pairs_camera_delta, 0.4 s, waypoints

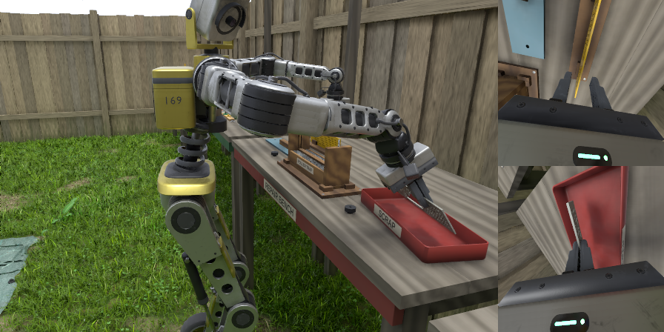R 393 76 818, 57 76 31, -81 57 8, 2. L 342 -154 1491, 1 95 30, 96 -9 27, 35. Base. Camera 404, 0 -95 -30

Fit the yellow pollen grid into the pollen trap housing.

R: position x=+0 y=+38 z=+12 rotation rx=+0.1 ry=+0.0 rz=+0.0 grip=-2 | L: position x=+0 y=+39 z=+12 rotation rx=+0.0 ry=+0.0 rz=+0.1 | base forward=+0 left=+0 turn_left=+0.0
